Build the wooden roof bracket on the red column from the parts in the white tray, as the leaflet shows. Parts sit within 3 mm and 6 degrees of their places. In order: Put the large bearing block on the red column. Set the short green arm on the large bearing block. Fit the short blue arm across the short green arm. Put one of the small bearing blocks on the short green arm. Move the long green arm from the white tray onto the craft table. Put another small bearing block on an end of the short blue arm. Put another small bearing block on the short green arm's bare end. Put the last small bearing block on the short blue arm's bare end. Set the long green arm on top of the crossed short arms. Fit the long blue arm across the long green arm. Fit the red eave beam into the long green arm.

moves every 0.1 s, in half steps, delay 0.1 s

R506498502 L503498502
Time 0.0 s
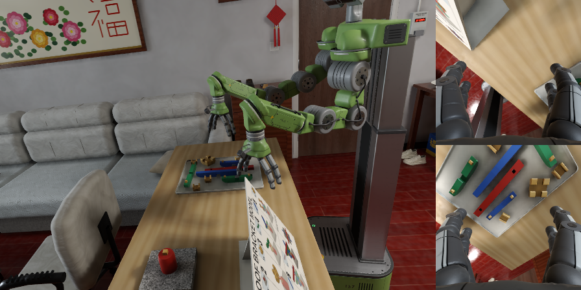C523 R491619575498600496432502573126t518426647i518574647m482574647r482426647e562586591 L521622457500600500431500572126t518574647i518426647m482426647r482574647e585586491

L502488501498500503500
L499474502495500506500
R503496502 L491450505486496517500
L480428510474492533500
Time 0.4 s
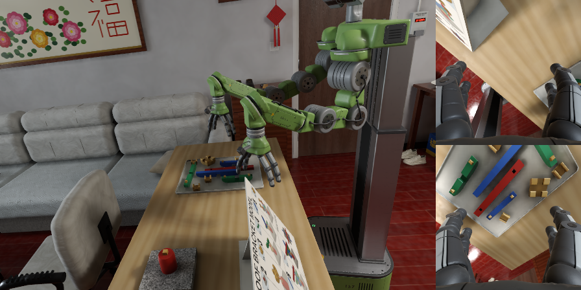C523 R491619575498600496432502573126t518426647i518574647m482574647r482426647e562586591 L520619457497600498430500572126t518574647i518426647m482426647r482574647e586586491

L469414507462488542500
Re500496500 L462410500457484542500e484552523
L460410484457480535500
L463412463462476523500
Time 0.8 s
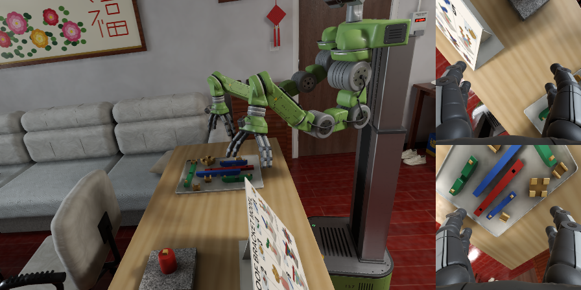C523 R491619575498600496432501573126t518426647i518574647m482574647r482426647e562585591 L513601456471591470424498565126t518574647i518426647m482426647r482574647e586593495

L477416439473474509500
L495424419484476498500
L516432406489480494500
L531444399490484497500
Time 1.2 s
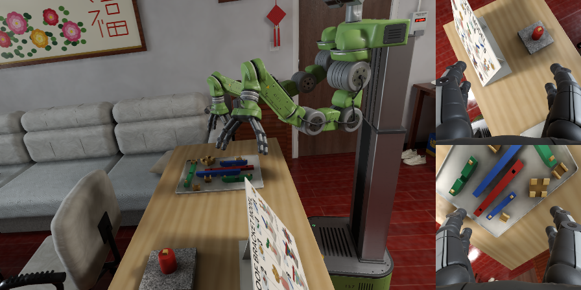C523 R490619575498600496432502573126t518426647i518574647m482574647r482426647e562585591 L508584441475583450414505551126t518574647i518426647m482426647r482574647e577588493

L540456397486488505500
L546466399482490514500
L551478400478490518500
L553488400478490518500
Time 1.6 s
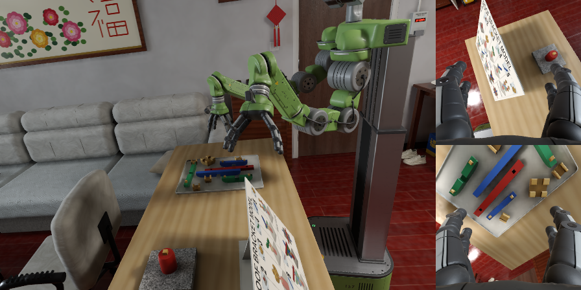C523 R490619575498600496432502573126t518426647i518574647m482574647r482426647e562585591 L518576417475574438409504541126t518574647i518426647m482426647r482574647e577587482

L548504410482492514500
L541520428486494512500
L530528452489496507500
L517526478495498503500
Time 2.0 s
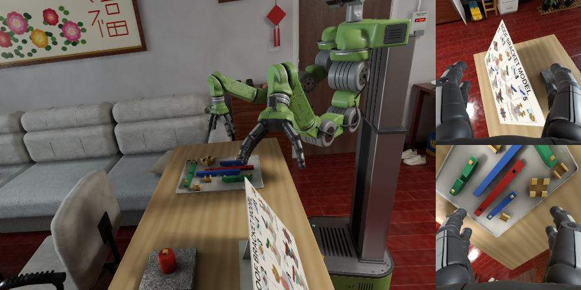C523 R490619575498600496432502573126t518426647i518574647m482574647r482426647e562585591 L525578401472566430407500537126t518574647i518426647m482426647r482574647e581594478

L507518495
hold
hold
L503498502
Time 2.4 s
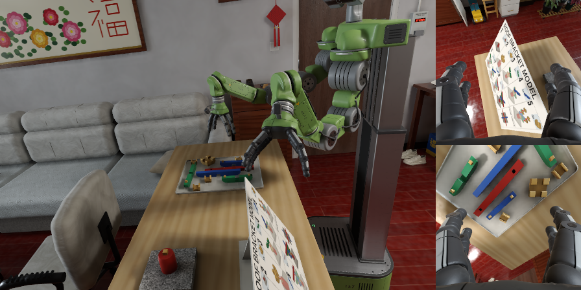C523 R490619575498600496432502573126t518426647i518574647m482574647r482426647e562585591 L526581399472565429407500537126t518574647i518426647m482426647r482574647e583598478

hold
B499500497
B497501490
B495503481
B493504471
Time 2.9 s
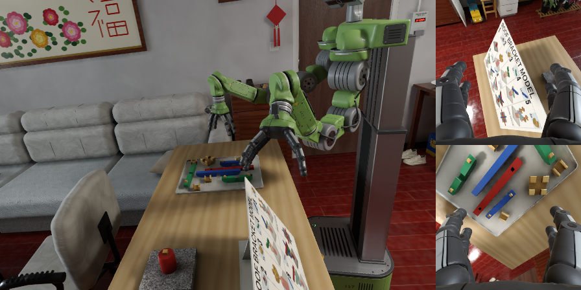C523 R492619579498600496434502575126t518426647i518574647m482574647r482426647e564585593 L523581402470565430408500539126t518574647i518426647m482426647r482574647e582598479

B490505461
R506498502 B487507451
B485508444
B484509437
